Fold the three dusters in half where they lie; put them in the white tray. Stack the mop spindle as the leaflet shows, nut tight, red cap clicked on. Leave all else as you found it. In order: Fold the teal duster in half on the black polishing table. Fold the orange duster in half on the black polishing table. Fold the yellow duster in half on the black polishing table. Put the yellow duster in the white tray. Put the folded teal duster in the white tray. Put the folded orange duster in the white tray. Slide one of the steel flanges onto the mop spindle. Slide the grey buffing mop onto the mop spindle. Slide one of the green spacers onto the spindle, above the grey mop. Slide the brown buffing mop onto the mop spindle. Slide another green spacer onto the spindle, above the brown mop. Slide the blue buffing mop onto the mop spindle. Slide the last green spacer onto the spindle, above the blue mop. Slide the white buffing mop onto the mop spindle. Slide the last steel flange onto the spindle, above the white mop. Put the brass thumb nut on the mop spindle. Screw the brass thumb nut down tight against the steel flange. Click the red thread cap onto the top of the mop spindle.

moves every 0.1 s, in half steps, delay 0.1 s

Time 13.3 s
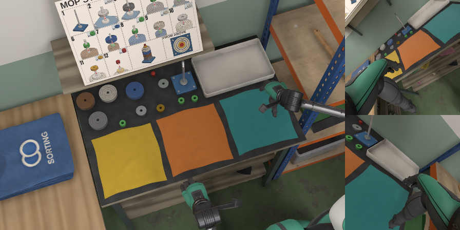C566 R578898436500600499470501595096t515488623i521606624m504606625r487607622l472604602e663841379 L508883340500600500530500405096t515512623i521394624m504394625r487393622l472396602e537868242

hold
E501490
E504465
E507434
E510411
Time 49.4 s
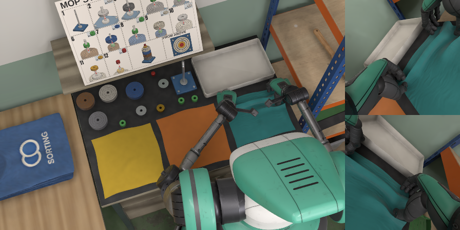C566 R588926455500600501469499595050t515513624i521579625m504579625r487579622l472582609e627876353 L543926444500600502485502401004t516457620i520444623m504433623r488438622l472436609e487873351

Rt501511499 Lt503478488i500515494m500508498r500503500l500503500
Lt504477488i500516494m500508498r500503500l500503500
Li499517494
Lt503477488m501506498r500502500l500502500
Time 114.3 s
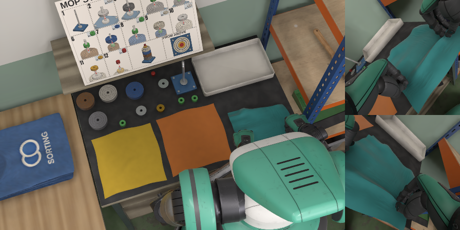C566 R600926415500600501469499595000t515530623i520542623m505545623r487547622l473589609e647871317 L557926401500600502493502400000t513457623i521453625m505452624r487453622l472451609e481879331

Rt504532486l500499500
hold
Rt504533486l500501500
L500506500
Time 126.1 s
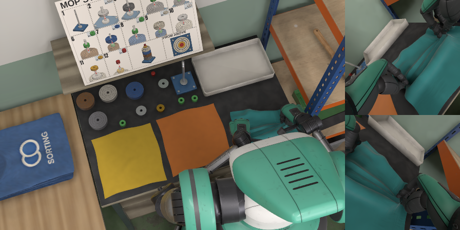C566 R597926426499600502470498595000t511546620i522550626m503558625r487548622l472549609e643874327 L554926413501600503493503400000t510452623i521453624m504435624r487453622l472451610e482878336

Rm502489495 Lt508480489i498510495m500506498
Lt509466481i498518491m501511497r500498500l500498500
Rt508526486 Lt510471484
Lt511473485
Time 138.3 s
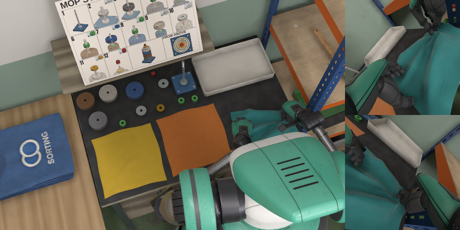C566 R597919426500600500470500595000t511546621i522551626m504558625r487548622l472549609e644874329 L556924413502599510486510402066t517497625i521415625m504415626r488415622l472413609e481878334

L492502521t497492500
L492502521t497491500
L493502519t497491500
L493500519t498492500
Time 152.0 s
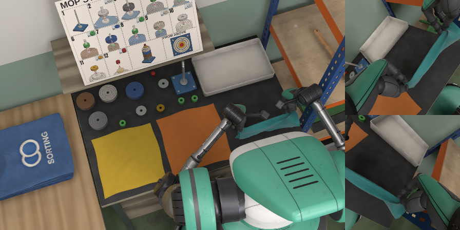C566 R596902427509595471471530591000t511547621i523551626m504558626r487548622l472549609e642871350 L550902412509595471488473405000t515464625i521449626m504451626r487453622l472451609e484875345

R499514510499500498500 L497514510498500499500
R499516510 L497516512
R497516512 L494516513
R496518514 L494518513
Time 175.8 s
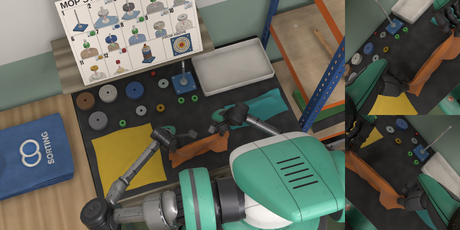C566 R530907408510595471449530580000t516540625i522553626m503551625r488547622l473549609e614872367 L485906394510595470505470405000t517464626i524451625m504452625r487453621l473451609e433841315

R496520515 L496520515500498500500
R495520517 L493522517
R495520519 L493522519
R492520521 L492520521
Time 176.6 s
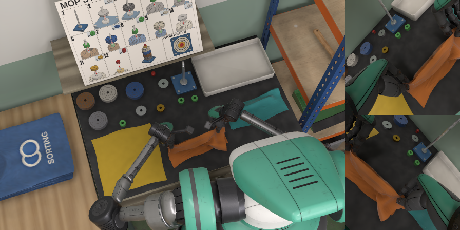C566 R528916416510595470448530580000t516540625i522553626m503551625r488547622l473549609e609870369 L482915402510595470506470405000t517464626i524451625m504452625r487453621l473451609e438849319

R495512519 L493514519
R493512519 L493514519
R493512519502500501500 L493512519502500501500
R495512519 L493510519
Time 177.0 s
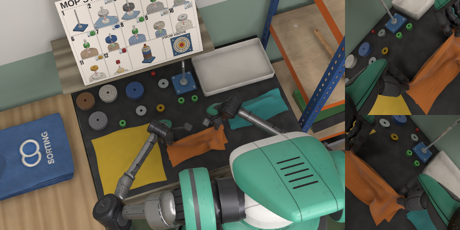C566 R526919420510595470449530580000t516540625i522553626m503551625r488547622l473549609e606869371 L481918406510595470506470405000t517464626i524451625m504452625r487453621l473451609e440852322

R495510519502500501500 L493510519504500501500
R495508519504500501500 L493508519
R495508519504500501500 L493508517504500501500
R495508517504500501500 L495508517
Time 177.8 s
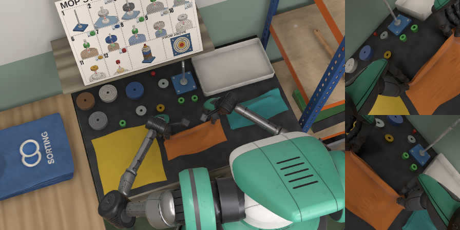C566 R524923429508596474448526581000t516540625i522553626m503551625r488547622l473549609e603867373 L478922414509596474506474404000t517464626i524451625m504452625r487453621l473451609e443855325

R496502514504500501500 L494504513
R496502514 L494502513503500503500
R497502512504500501500 L497500512503500503500
R497502512504500501500 L497502512504500501500
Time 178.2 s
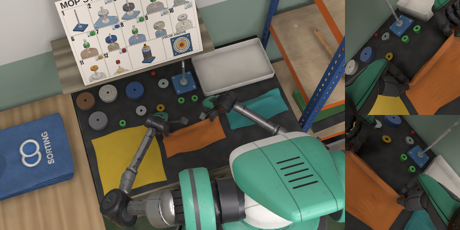C566 R523923432508597476448524582000t516540625i522553626m503551625r488547622l473549609e601867374 L477923418507597477506476403000t517464626i524451625m504452625r487453621l473451609e444856327

R497502512504500501500 L495502509504500501500
R497500510 L495502509504500501500
R498500508504500501500 L497500510
R498502508 L498500508502500501500
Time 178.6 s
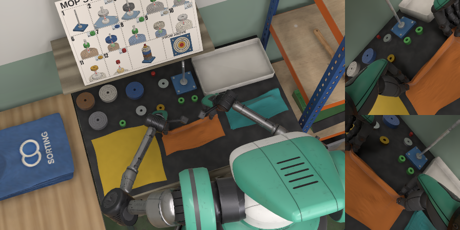C566 R522924434507597479448522582000t516540625i522553626m503551625r488547622l473549609e600866374 L477923420507598479506479402000t517464626i524451625m504452625r487453621l473451609e445857327

hold
hold
L498500499
hold
hold
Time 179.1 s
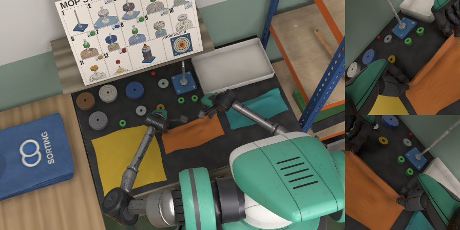C566 R522924435507598480447521582000t516540625i522553626m503551625r488547622l473549609e600866374 L476923421507598480506479402000t517464626i524451625m504452625r487453621l473451609e445857327

hold
R499502502498500499500t501520492i499489496m501496498r500501500l499501500 L499502502498500499500t500477491i496510496m501503498r500498501l499498500
R497504503494502498500t500507496i499499498m501504499r500508500l500506500 L501504504494500498500t499490496i497501499m500494500r500491501l498492501
R496504507492502498500t499492499i499510499m501512500r499520502l500514501 L500504506492500498500t498505498i498488500m500490499r500484501l498484501
R497502510492500498500t499486499i499515500m501515500r500515500l500518500 L499502510492502498500t499510499i499487500m500485500r500483500l500484500
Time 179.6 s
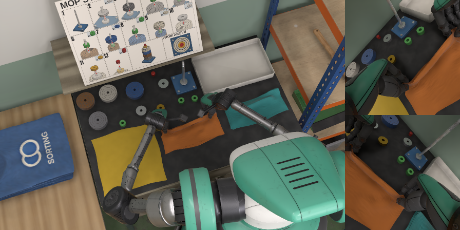C566 R521925435508597476449524582001t516540624i521556625m504556625r487556622l472556610e598865375 L476924421508597476506476403001t516463624i522447626m504447625r487445622l471443610e446857329

R495498511494500498500t499484500i500514499l500511500e487482517 L497498512494502498500t499513500i499483500m501485500l501490499
R494494513496500499500t500491501i500506500r501505499l500506499e489478520 L496494514496500499500t500508500i499489499r500494499l501494499
R496492515t500498500l500503500e493480519 L496492515t500502500i499496499m500496500
R496488514502500501500i500499500e498486514 L496488515l501498500
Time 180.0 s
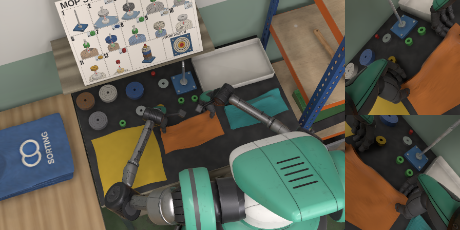C566 R521924438509596473449527581027t515525624i521568625m504567625r488567622l472568609e595861379 L475923424508596473506473404027t515474624i521432625m504432625r487433621l472431609e447858333

R497482512504500501500t500501500i500499500e504494509 L497484512504500501500
R495478509508500502500e507498504 L497478510508500502500
R498480506507500504500 L499480504508500502500
R499480502507500504500 L499480502508500502500
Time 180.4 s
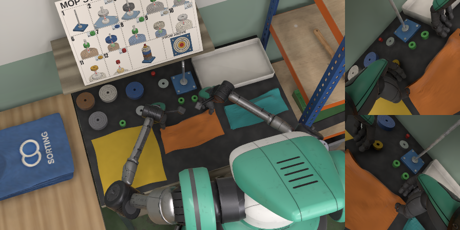C566 R520920440507597477448523582026t515526624i521567625m504567625r488568622l472569610e597860380 L475919426507597477506477403026t515474624i521433625m504432625r487432621l473430609e446857333

R501482498508500502500 L501482498508500502500
R501482496508500502500 L501482498508500502500
R503484497508500502500 L501482496508500502500
R502482494508500502500 L501482496507500504500
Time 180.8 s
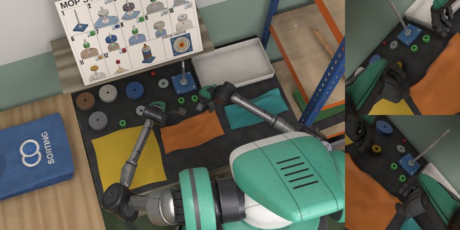C566 R520916440505598483448517584026t515526624i521567625m504567625r488568622l472569610e600861380 L475916426506598483506482402026t515474624i521433625m504432625r487432621l473430609e444856330

R502482494508500502500 L502482494507500504500
R504484493506500502500 L502484492508500502500
R505484491505500503500 L503484490508500502500
R503484490507500504500 L503484490508500502500
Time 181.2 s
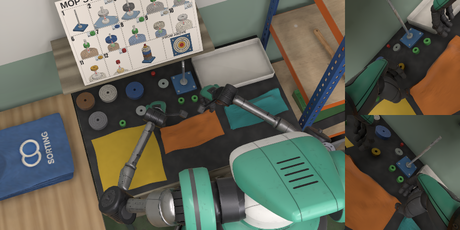C566 R520913439503599488448512584026t515526624i521567625m504567625r488568622l472569610e604863378 L475912425504599488506488401026t515474624i521433625m504432625r487432621l473430609e442854327

R505486489508500502500 L503486488508500502500
R504486486508500502500 L503486488506500502500
R506488487506500502500 L504488486505500503500
R504490486506500502500 L504490486506500502500
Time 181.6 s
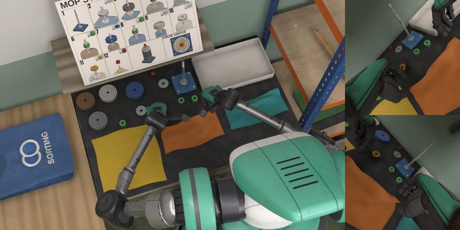C566 R521910437502600494448506585026t515526624i521567625m504567625r488568622l472569610e607865377 L476909423502600493507493400026t515474624i521433625m504432625r487432621l473430609e441852324

R504490486506500502500 L504490486506500502500
R506492487506500502500 L505490489506500502500
L504494493
hold
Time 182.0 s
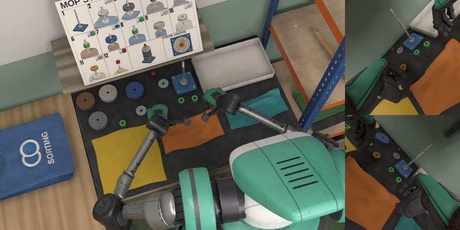C566 R522908434501600497448503585026t515526624i521567625m504567625r488568622l472569610e610866375 L477908420501600497507497400026t515474624i521433625m504432625r487432621l473430609e439851321

hold
hold
hold
B500501501
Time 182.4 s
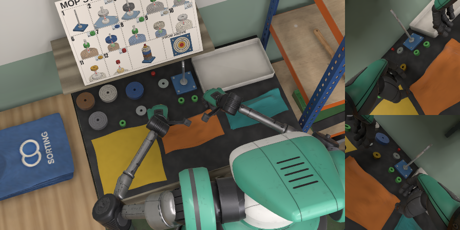C566 R522908435501600497448503585026t515526624i521567625m504567625r488568622l472569610e610866375 L476908420501600497507497400026t515474624i521433625m504432625r487432621l473430609e439851321

B500506507
B499516519
B498527532
B497537543
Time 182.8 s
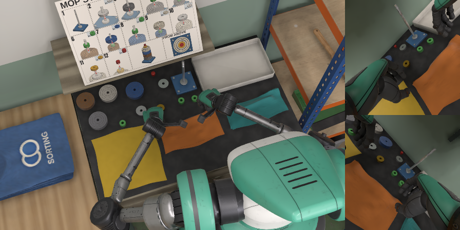C566 R511908432500600497443502582026t515526624i521567625m504567625r488568622l472569610e601866377 L466907415500600497512497401026t515474624i521433625m504432625r487432621l473430609e433851314

B496543550
B495545553
B495543551
B496538545
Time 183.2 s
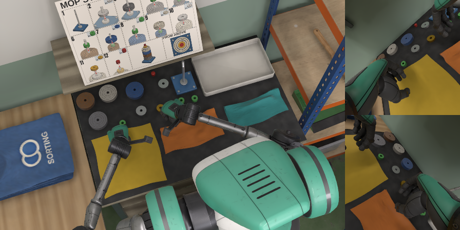C566 R474908419502600497431503573026t515526624i521567625m504567625r488568622l472569610e573866379 L433908396502600497527497404026t515474624i521433625m504432625r487432621l473430609e417851291

B497530536
B499521525
B500510512
hold
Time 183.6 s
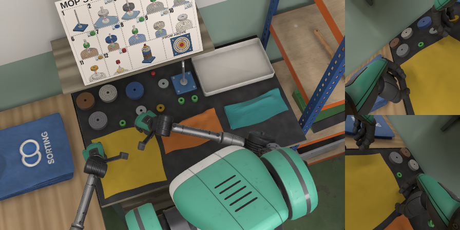C566 R457908410502600498426503567026t515526624i521567625m504567625r488568622l472569610e559866378 L417908384502600498534497406026t515474624i521433625m504432625r487432621l473430609e410851278

hold
hold
R499498497
hold
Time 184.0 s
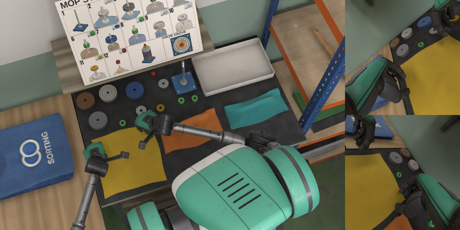C566 R459908411501600498426503567026t515526624i521567625m504567625r488568622l472569610e559866378 L419908385502600497534497406026t515474624i521433625m504432625r487432621l473430609e410851278

hold
hold
hold
R503500490502502501500t500497500i500502500m500502500r500502500l500503500 L503500499502504501500t500503500i500497500m500497500r500497500l500497500
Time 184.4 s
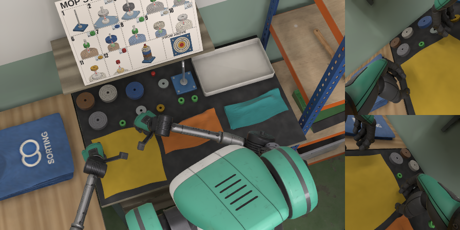C566 R458908410501600498426503567026t515526624i521567625m504567625r488568622l472569610e559866378 L418908384502600497534497406026t515474624i521433625m504432625r487432621l473430609e410851278

R502500480505506503500t500492500i500508500m500508500r500508500l500509500 L500502496506508501500t500508500i500492500m500492500r500491500l500491500
R502504473506508506500t500487500i500513500m500513500r500511500l500513500 L499504495508510502500t500514500i500487500m500487500r500487500l500487500
R503506472506508506500t500486500i500514500m500514500r500512500l500513499 L501506494508510502500t500514500i500487500m500487500r500487500l500487500
R503508472506508506500r500509500 L500510496508512502500r500491500
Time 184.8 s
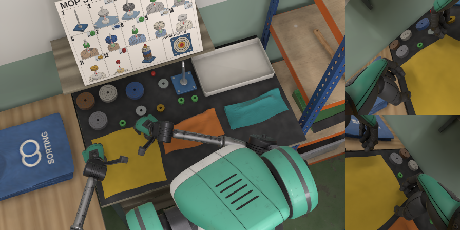C566 R459909406498600501429498571051t515514624i521580625m504580625r488579622l472583610e561869375 L418909384500600502528502404052t515487624i521420625m504420625r487419621l472417610e410849276

R504512470506508506500l500504500 L500514496508512502500
R506516471505508503500 L500518496508510502500
R505518473505508503500 L500520493508508502500
R505522473504506505500 L498522492505506503500
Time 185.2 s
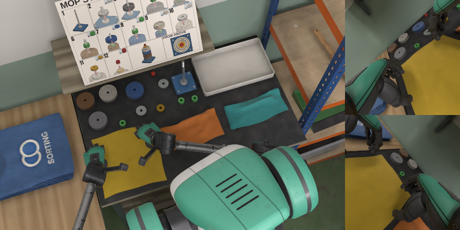C566 R459912400495600506434492575060t515509624i521584625m504584625r488584622l472587609e563872370 L418912383499600508520508402060t515491624i521416625m504416625r487415621l473413610e410848273

R504524474502504504500 L499524495503506502500
R504526479502504501500 L500524496
R504526481502502501500 L498524496502502501500
R505526484 L498526496
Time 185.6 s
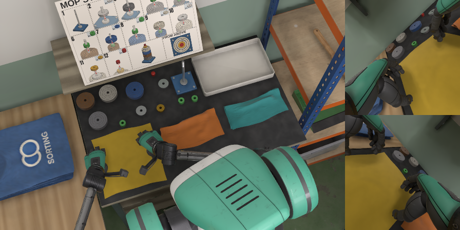C566 R460918395493599508436490576060t515509624i521584625m504584625r488584622l472587610e565874366 L418918382498599510517510402060t515491624i521416625m504416625r487415621l473413610e411849272

R506528487 L500528496
R503530490 L500526496
R502528492 L499522497
R501518494 L498514499
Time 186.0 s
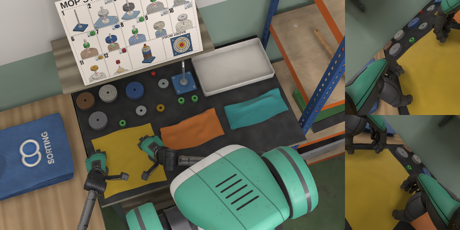C566 R461924393493599508436490576060t515509624i521584625m504584625r488584622l472587610e566876364 L418923381498599510517510402060t515491624i521416625m504416625r487415621l473413610e412851272

hold
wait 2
L500500500
R499502502 L500502500
R499504502
